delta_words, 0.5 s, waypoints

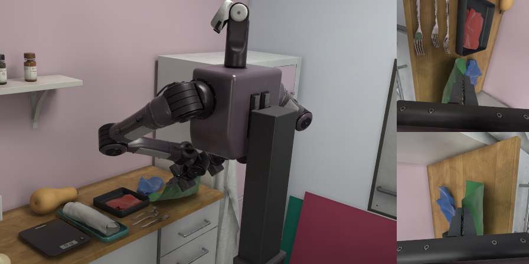R 47 692 1792, -47 69 55, 57 71 -40, 2. L -74 692 1628, -52 64 56, -52 -76 38, 2. Base. Camera 1708, 2 27 96, 100 -6 0

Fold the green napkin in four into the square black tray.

R left 4 down 2 near 7 tipaway 0 open 1 L right 3 down 2 near 12 open 1 B500500500
